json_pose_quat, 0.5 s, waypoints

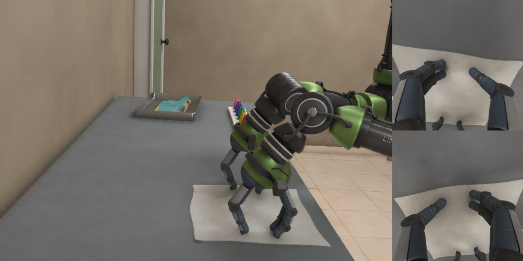R 434 -77 17, 0 0 -100, -100 4 0, 42, tips 0 -30 145, 12 30 147, -12 28 146. L 428 118 17, 0 0 -100, 100 6 0, 43, tips 0 30 145, 12 -30 146, -12 -29 146. Base. Camera 559 787 397, 0 -96 -28, -100 -2 5
{"right": {"position": [0.434, -0.077, 0.017], "rotation": [0.002, 0.693, -0.721, -0.001], "gripper": 0.042, "thumb": [0.000, -0.030, 0.145], "index": [0.012, 0.030, 0.147], "middle": [-0.012, 0.028, 0.146]}, "left": {"position": [0.428, 0.118, 0.017], "rotation": [0.000, -0.685, -0.728, 0.000], "gripper": 0.043, "thumb": [0.000, 0.030, 0.145], "index": [0.012, -0.030, 0.146], "middle": [-0.012, -0.029, 0.146]}, "base": [0.000, 0.000, 0.000]}

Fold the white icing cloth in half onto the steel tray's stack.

{"right": {"position": [0.433, -0.077, 0.014], "rotation": [0.000, 0.693, -0.721, -0.001], "gripper": 0.016, "thumb": [0.000, -0.017, 0.143], "index": [0.012, 0.018, 0.145], "middle": [-0.012, 0.018, 0.146]}, "left": {"position": [0.428, 0.118, 0.014], "rotation": [-0.001, -0.685, -0.729, -0.001], "gripper": 0.036, "thumb": [0.000, 0.027, 0.145], "index": [0.012, -0.027, 0.147], "middle": [-0.012, -0.026, 0.146]}}
